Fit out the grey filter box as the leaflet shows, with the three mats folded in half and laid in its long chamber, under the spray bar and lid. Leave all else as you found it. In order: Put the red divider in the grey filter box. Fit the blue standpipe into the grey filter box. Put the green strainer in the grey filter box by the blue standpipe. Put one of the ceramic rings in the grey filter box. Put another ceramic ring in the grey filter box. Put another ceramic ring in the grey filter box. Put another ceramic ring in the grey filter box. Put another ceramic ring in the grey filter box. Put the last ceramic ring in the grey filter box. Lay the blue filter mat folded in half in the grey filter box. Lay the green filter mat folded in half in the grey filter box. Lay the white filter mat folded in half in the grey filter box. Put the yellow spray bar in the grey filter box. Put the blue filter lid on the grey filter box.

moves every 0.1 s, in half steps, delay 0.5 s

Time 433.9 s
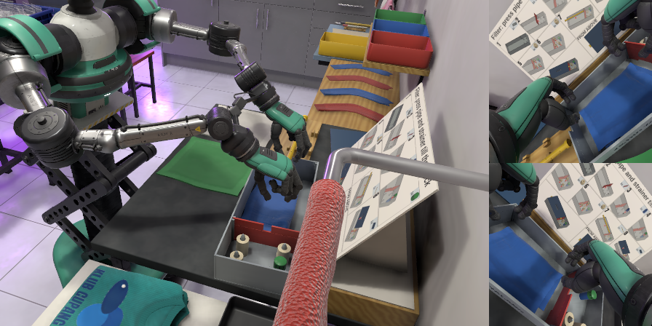C534 R524637417514599496599486494029t515525624i524568626m506569625r490541566l479539559e410603415 L536638461513599496412513546028t515475624i524432625m506431625r490460566l479460559e488594558

R446486559503504506500 L450486559501502506500t500502500
R446490559 L450490559501502506500
R446492557502504504500 L450494559
R444500557501504506500 L450500557504502504500
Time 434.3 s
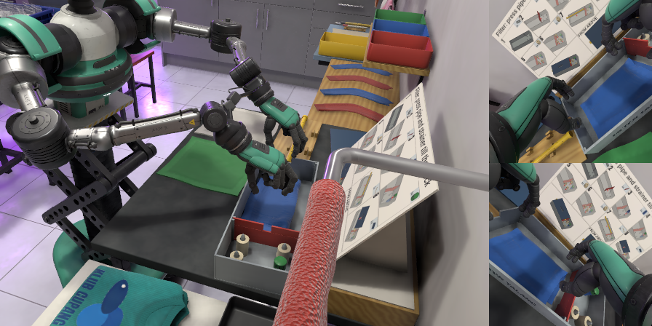C534 R518636423512599496599487493055t515512624i524582626m506582625r490541566l479539559e407602413 L531637467512599497412512546055t515488624i524418626m506418625r490460566l479460559e489593563

R446508555503504506500 L450508555503502506500e493496554
R447520553503502506500 L451520551501502506500
R447526551502502504500 L451526549502504504500
R445530551502502504500e482508494 L451534549502504504500
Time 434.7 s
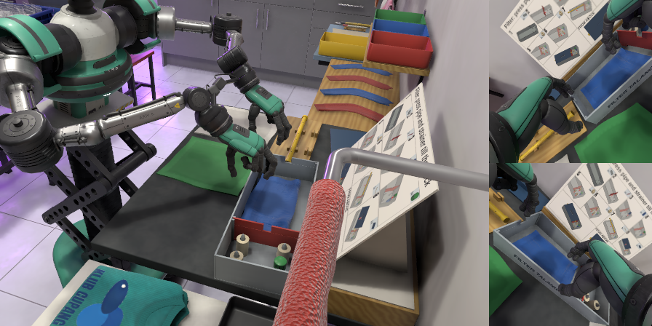C534 R507633435509600497599491490062t515508624i524585626m506585625r490541566l479539559e401602410 L520634479508600497412509547062t515492624i524415625m506415625r490460566l479460559e490592576

R445534551502502504500e484508496 L451534549502504504500
R447534549502502504500e488510499 L451536549502502504500
R447534551502502504500 L451534549502502504500
R445534551502502504500 L451536549502502504500
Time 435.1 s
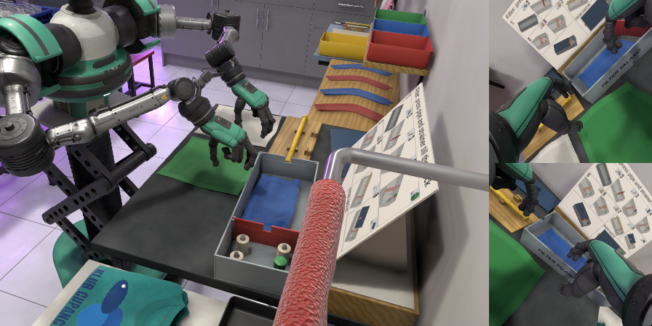C534 R495637447506600498599494487062t515508624i524585626m506585625r490541566l479539559e396604408 L509638491505600498413505549062t515492624i524415625m506415625r490460566l479460559e488593590

R447532549502502504500 L453534548502504504500
R458528540502502504500 L460528538
R469520529 L471520527502502502500
R484510517502502502500 L484512515
